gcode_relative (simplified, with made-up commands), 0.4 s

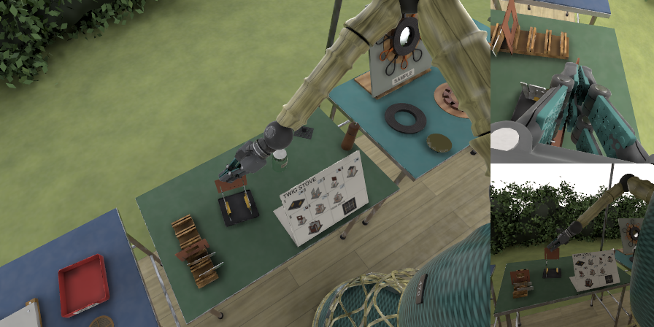R 756 -147 196, 55 52 -65, 68 -73 0, 1. Base. Camera 438 225 1042, 29 -44 -85, -89 -44 -7

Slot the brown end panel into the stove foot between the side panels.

G91 G1 X-0.3 Y0.1 Z-9.8 A0.0 B0.0 C0.0 S0.0
